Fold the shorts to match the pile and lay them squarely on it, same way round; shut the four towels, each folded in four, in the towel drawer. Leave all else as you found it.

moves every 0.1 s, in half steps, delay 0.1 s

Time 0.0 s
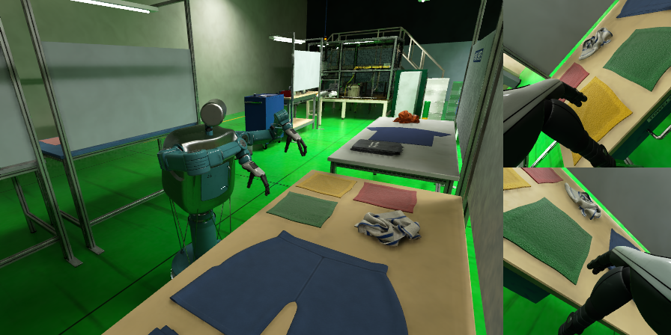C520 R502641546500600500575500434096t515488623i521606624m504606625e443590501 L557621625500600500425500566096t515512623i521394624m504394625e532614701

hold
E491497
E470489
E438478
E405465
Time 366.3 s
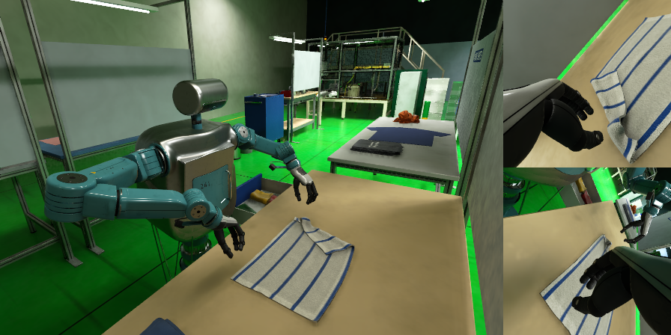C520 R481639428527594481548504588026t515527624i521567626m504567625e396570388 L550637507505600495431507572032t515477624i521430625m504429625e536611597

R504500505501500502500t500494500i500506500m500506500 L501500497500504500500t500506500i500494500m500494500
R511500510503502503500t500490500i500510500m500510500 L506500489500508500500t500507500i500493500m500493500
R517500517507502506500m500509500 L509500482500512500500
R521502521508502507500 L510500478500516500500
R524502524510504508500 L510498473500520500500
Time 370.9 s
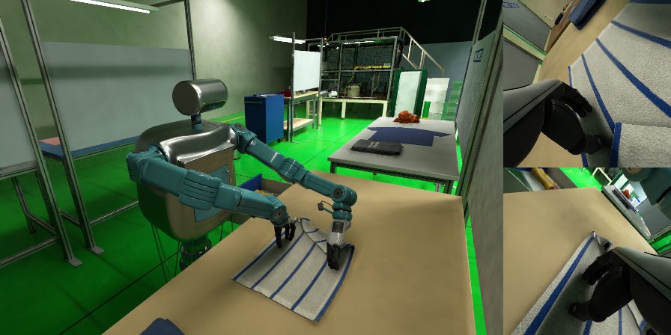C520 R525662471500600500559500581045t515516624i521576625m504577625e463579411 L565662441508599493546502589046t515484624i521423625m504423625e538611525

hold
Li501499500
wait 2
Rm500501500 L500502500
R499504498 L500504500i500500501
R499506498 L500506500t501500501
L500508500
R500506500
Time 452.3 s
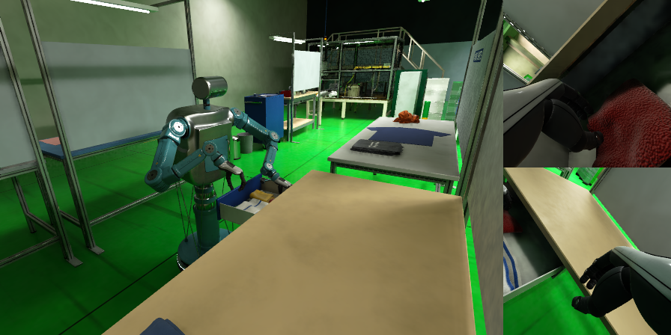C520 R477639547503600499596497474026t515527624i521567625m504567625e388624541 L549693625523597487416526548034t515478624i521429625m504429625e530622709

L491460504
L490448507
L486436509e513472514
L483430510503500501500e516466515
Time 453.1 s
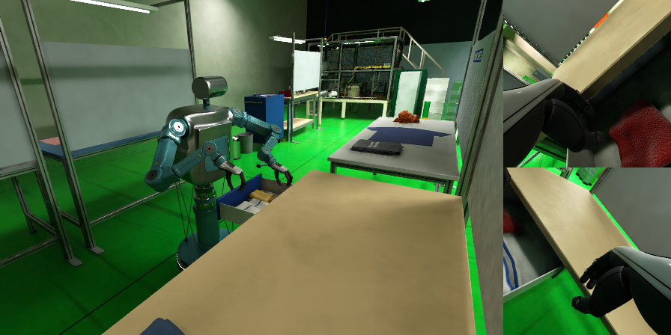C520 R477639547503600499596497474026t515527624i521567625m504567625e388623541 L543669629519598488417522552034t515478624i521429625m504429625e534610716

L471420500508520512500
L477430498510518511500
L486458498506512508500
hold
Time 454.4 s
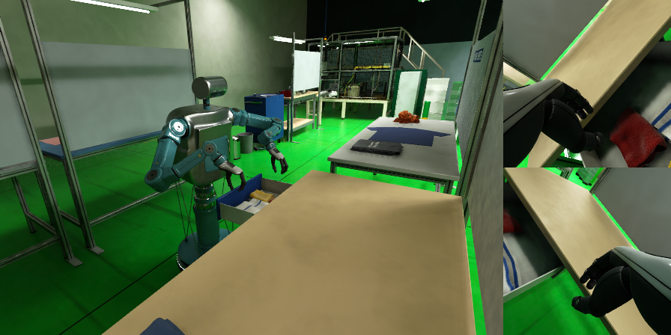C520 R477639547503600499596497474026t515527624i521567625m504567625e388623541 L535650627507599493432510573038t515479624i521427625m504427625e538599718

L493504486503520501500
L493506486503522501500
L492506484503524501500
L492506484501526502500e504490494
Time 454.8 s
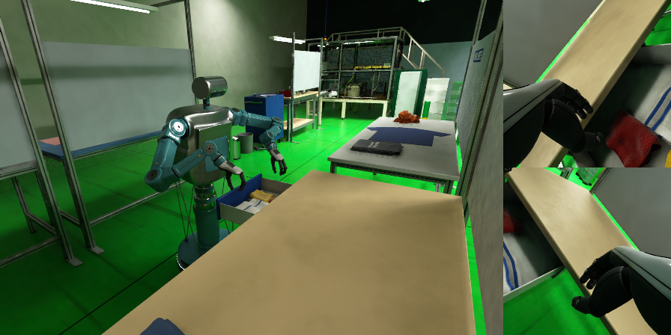C520 R477639547503600499596497474026t515527624i521567625m504567625e388623541 L534651624506600494442508581038t515479624i521427625m504427625e538599718

L491508482501526502500e504492494
L491510482503526501500e505494491
L490512483503528501500e504494485
L491512482503528501500
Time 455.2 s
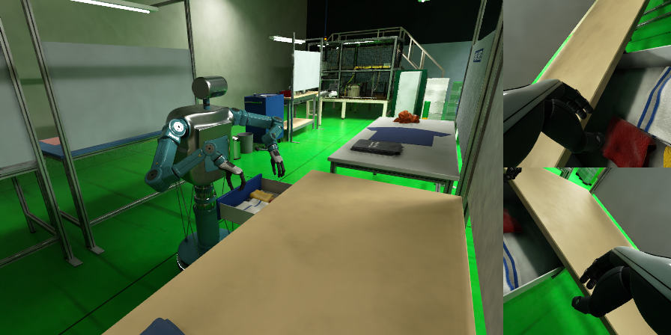C520 R477639547503600499596497474026t515527624i521567625m504567625e388623541 L532652621504600494458507591038t515479624i521427625m504427625e539597716

L491512482501526502500
L491512482501526502500
L490514483503528501500
L490514483503528501500
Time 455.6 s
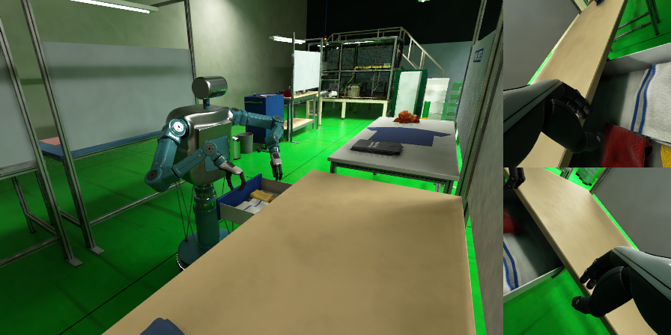C520 R477639547503600499596497474026t515527624i521567625m504567625e388623541 L530655617502600495477505597038t515479624i521427625m504427625e540596713

L491514480501526502500
L491516480500526500500
L489520481502528499500
L488522479502528499500
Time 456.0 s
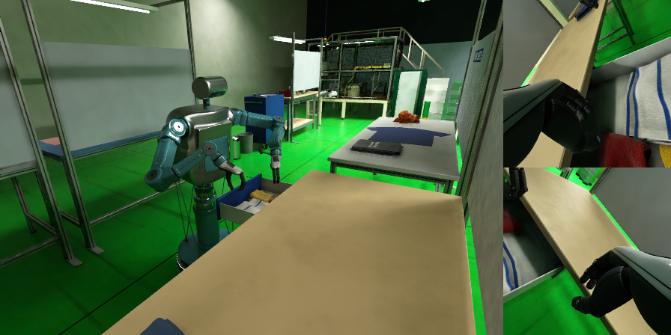C520 R477639547503600499596497474026t515527624i521567625m504567625e388623541 L528658613500600496497504600038t515479624i521427625m504427625e541596709

L488524479502526499500
L488528479502526499500
L488532479503528501500
L487534477502528499500
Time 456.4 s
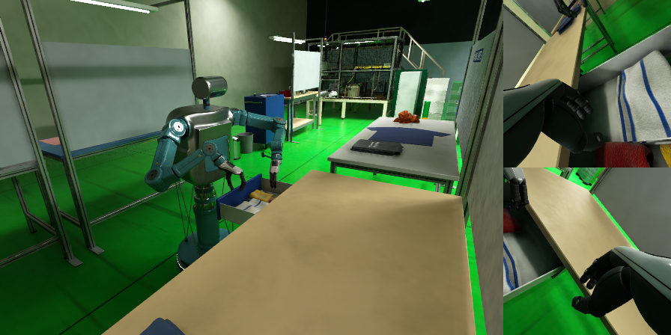C520 R477639547503600499596497474026t515527624i521567625m504567625e388623541 L526663609501600498517502599038t515479624i521427625m504427625e541597702

L486538480500528500500e497510461
L487540482500526500500
L492542484502526499500
L491544486502526499500
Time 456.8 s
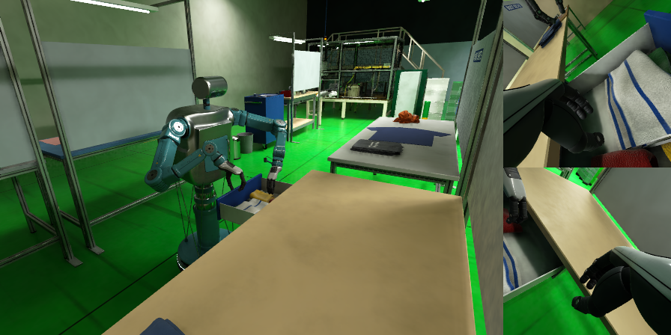C520 R477639547503600499596497474026t515527624i521567625m504567625e388624541 L523671604500600499536501593038t515479624i521427625m504427625e541599694

L493544490502524499500
L495546494502520499500
L496548495500514500500
L497548495500508500500
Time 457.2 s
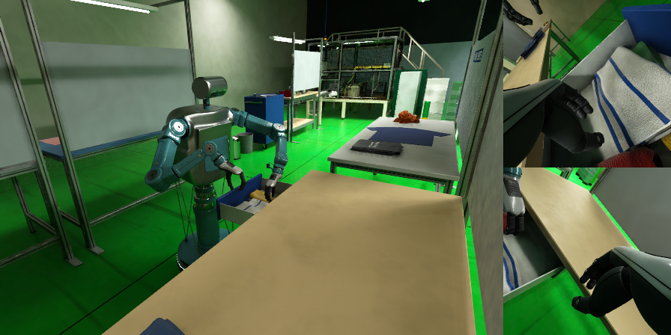C520 R477639547503600499596497474026t515527624i521567625m504567625e388624541 L521682602500600500553500585038t515479624i521427625m504427625e537607686

L499546498499506498500
L499540498
L499534498500502500500
L499528498500502500500
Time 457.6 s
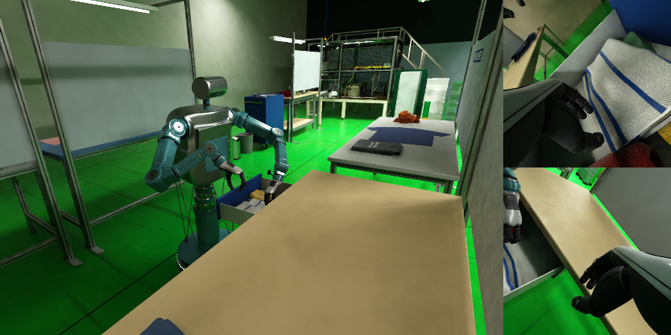C520 R477639547503600499596497474026t515527624i521567625m504567625e388624541 L521690601500600500556500583038t515479624i521427625m504427625e535612684

L500516500
hold
L500500500
hold
hold
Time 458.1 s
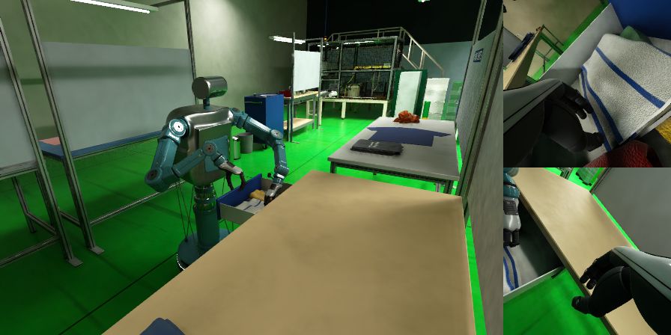C520 R477639547503600499596497474026t515527624i521567625m504567625e388624541 L521694601500600500556500583038t515479624i521427625m504427625e533614683

L500504500
L500506500
L500510500
L500510500e497500495
L500512500500502500500e497500493
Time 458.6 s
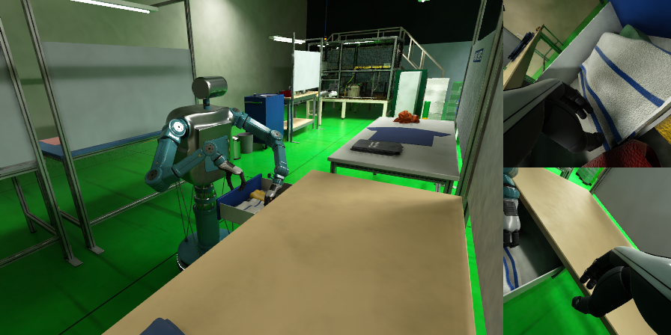C520 R477639547503600499596497474026t515527624i521567625m504567625e388623541 L521696601500600500556500583038t515479624i521427625m504427625e533615683

L500512500
L498512501
L500510500
L500512500
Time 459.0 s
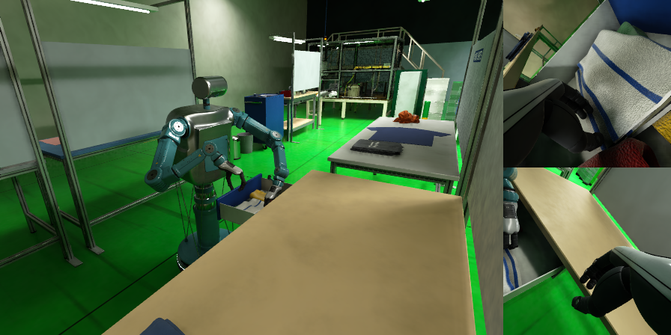C520 R477639547503600499596497474026t515527624i521567625m504567625e388623541 L521698601500600500557500582038t515479624i521427625m504427625e532616682

L500512500
L500512500
L500510500
L500500500
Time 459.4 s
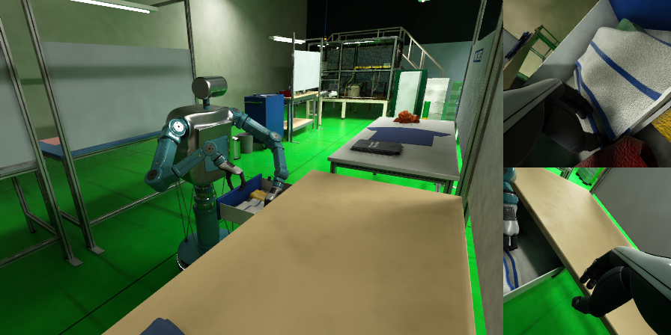C520 R477639547503600499596497474026t515527624i521567625m504567625e388623541 L521700601500600500557500582037t515480624i521428625m504427625e531617681

Li500499501
Lt499499501
Li500499501
Li500498500
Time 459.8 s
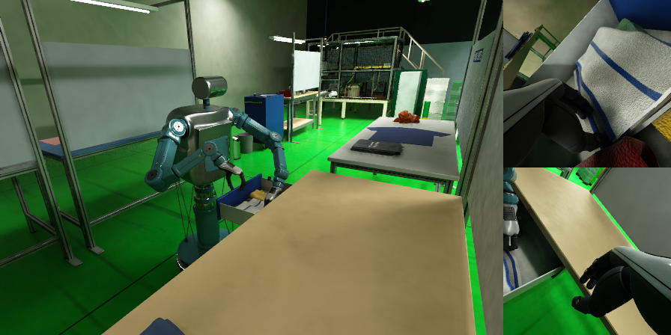C520 R477639547503600499596497474026t515527624i521567625m504567625e388623541 L521700601500600500557500582037t515480624i521428626m504427625e531617681

L501502502
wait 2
L501504502
Lt500500499
hold
L501506502
Lt500501500
Li499500500
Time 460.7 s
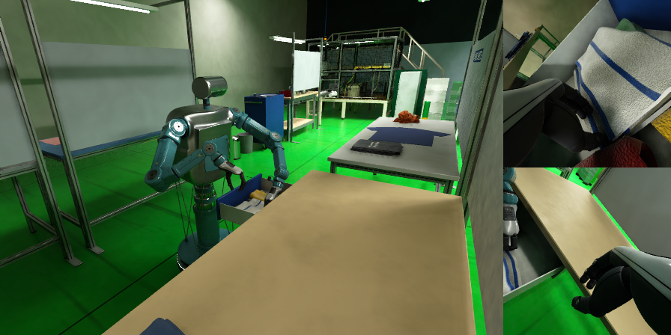C520 R477639547503600499596497474026t515527624i521567625m504567625e388623541 L521700601500600500557500582037t515479624i521427625m504427625e531617681

Lm500500501
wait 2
Lt500496500i501505500m500505500
Lm500506500
Lt500496500i500505500m500506500
Lt500496500i500505500m500505500
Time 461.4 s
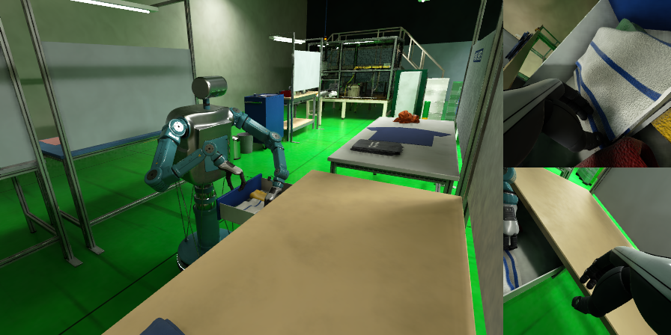C520 R477639547503600499596497474026t515527624i521567625m504567625e388623541 L521700601500600500557500582032t515477624i521430625m504431626e531617681

Li500505500m500505500
Lt500496500i500505500m500505500
Lt500496500i500505500m500505500
Lt500496500i500505500m500505500
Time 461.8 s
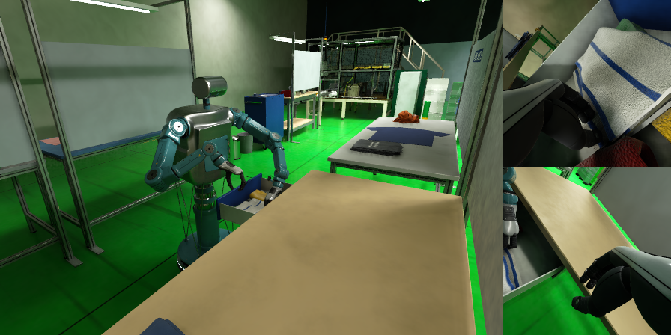C520 R477639547503600499596497474026t515527624i521567625m504567625e388623541 L521700601500600500557500582023t515474624i521436625m504437625e531617681

Lt500496500i500505500m500505500
Lt500496500i500505500m500505500
Lt500495500i500505500m500505500
Lt500495500i500505500m500505500
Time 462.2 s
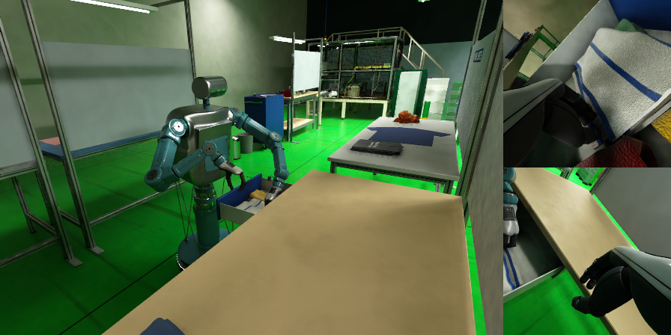C520 R477639547503600499596497474026t515527624i521567625m504567625e388623541 L521700601500600500557500582012t515470624i521442625m504443625e531617681

Lt500495500i500505500m500505500
L501506502t500494500i500506500m500506500
Lt500494500i500506499m500506500
L501506502t500497499m500503499
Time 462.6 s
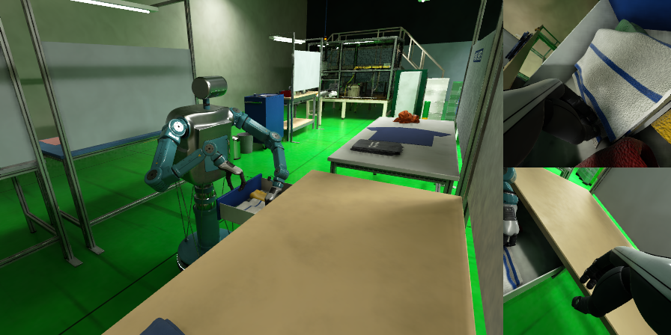C520 R477639547503600499596497474026t515527624i521567625m504567625e388623541 L521700601500600500557500582004t515467625i521447626m504448626e531617681

Lt501482495i499511496m501506497
L502506504t503468487i497520491m501511494
Lt506458478i496527485m501515491
hold
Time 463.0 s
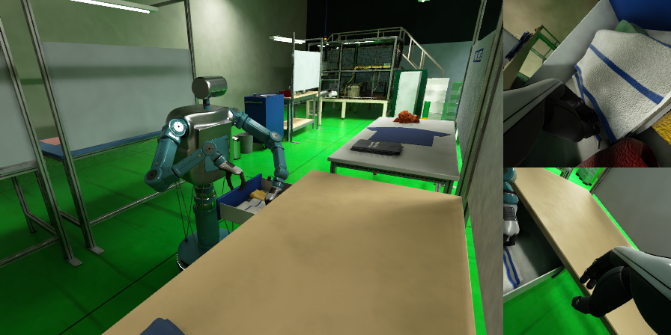C520 R477639547503600499596497474026t515527624i521567625m504567625e388623541 L521700601500600500557500582000t515464625i522450626m504451626e531617681

hold
hold
Lt505461479
hold
hold
hold
L501506502
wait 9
L501498502
L501490502
L500482500
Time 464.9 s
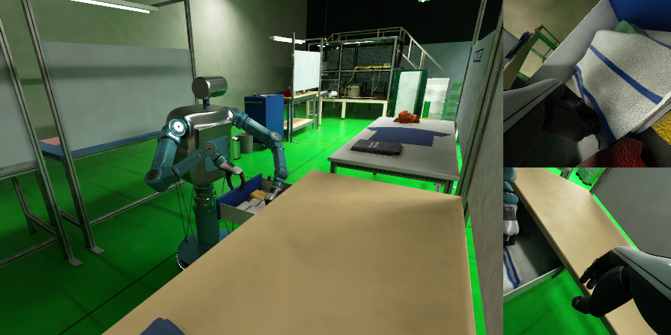C520 R477639547503600499596497474026t515527624i521567625m504567625e388623541 L521699601500600500557500582000t515463625i522449626m505452625e531617681

L499476498
L498474496501500502500
L496470497
L496466495
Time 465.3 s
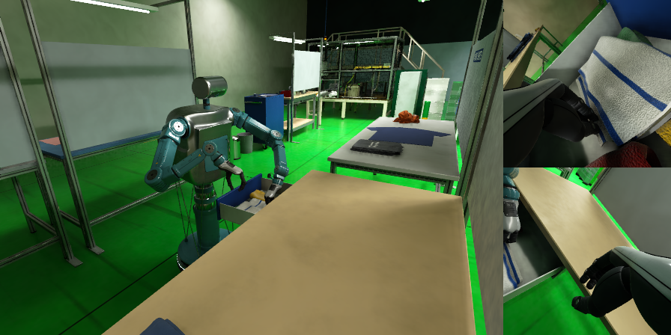C520 R477639547503600499596497474026t515527624i521567625m504567625e388623541 L520694601500600500557500582000t515463625i522449626m505452625e533615682

L496464495
L495462494498500501500
L492462493497498504500
L491462491495496504500e512478506
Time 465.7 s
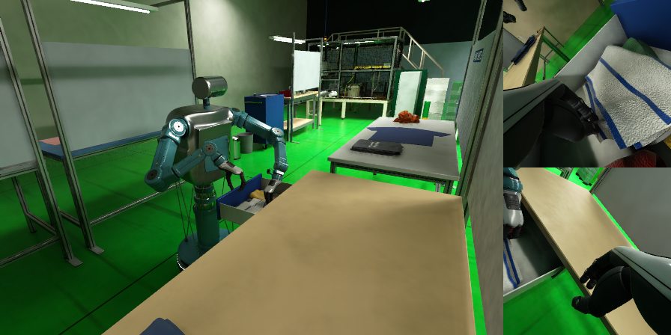C520 R477639547503600499596497474026t515527624i521567625m504567625e388623541 L519687600499600500557501582000t515463625i522449626m505452625e535611683

L491462491
L489462490496498502500
L489462490495498503500
L490462489495498504500
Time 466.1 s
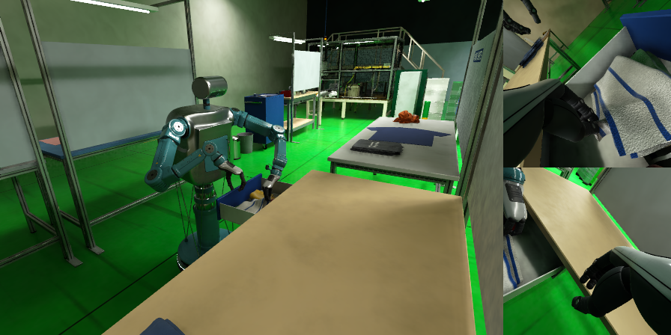C520 R477639547503600499596497474026t515527624i521567625m504567625e388623541 L517678598498600497555504583000t515463625i522449626m505452625e537606684

L490462489497496504500
L489462490497496504500
L490462494496498502500
L493460494495498503500
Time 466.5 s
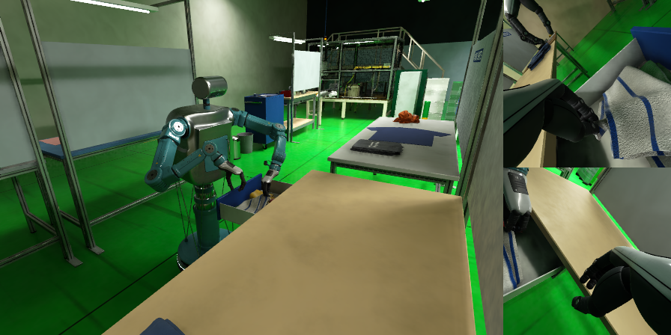C520 R477639547503600499596497474026t515527624i521567625m504567625e388623541 L515670595495600494553508585000t515463625i522449626m505452625e538603685

L493460494495496503500
L495460494495496503500
L496460495495496504500
L494460496495496504500e506478508
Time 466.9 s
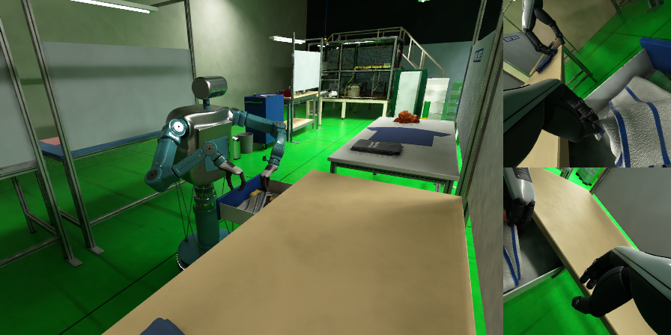C520 R477639547503600499596497474026t515527624i521567625m504567625e388623541 L513662594494599490551512585000t515463625i522449626m505452625e540600687

L494460496495496503500
L495462498495496503500
L495464498495496503500
L496466497495496503500
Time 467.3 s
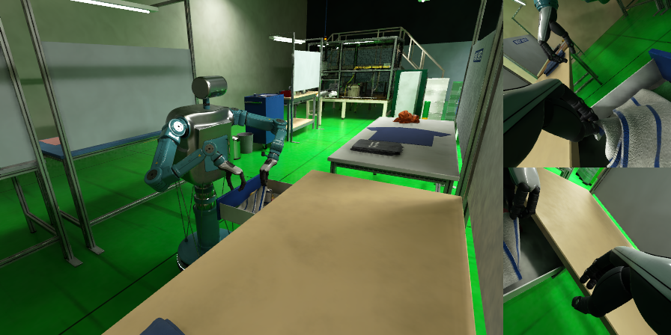C520 R477639547503600499596497474026t515527624i521567625m504567625e388623541 L512654593492599486547516587000t515463625i522449626m505452625e541596689

L496468497497496504500
L497472499497498504500
L497476499496498502500
L498480501
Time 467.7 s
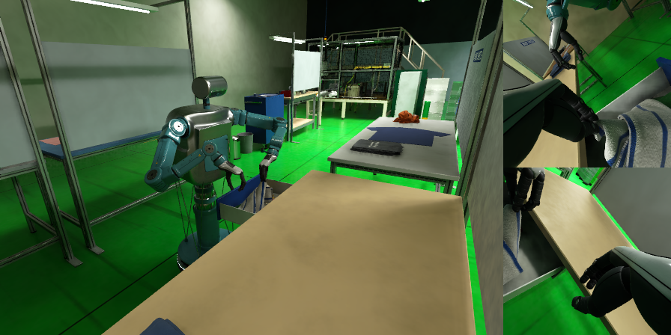C520 R477639547503600499596497474026t515527624i521567625m504567625e388623541 L511647593491598483545519587000t515463625i522449626m505452625e542594690

L500484500498498501500
L500492500
hold
hold
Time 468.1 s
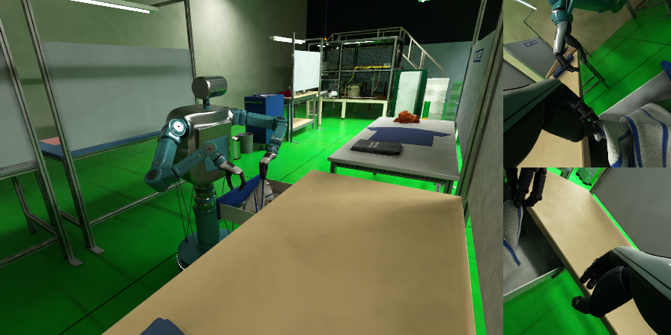C520 R477639547503600499596497474026t515527624i521567625m504567625e388623541 L511645593490598482544521587000t515463625i522449626m505452625e542593691

hold
hold
hold
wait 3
L500488500498498501500
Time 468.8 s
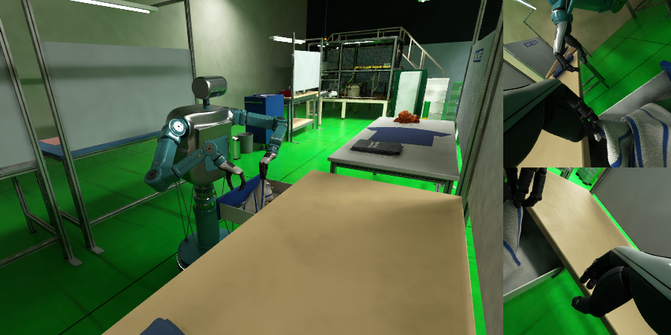C520 R477639547503600499596497474026t515527624i521567625m504567625e388623541 L511645593490598482544520587000t515463625i522449626m505452625e542593691

L498476501496498502500
L497466499495496503500
L496464497493494503500e504482509
L496458497493494503500
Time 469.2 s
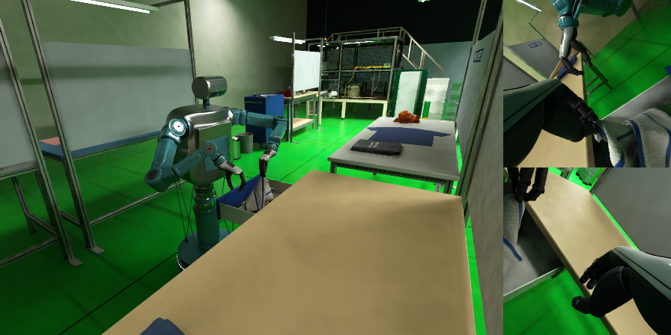C520 R477639547503600499596497474026t515527624i521567625m504567625e388623541 L511639592490597479542524588000t515463625i522449626m505452625e542592692

L496456497493494503500
L496450497493494503500
L497446499491494504500
L497440499491492504500
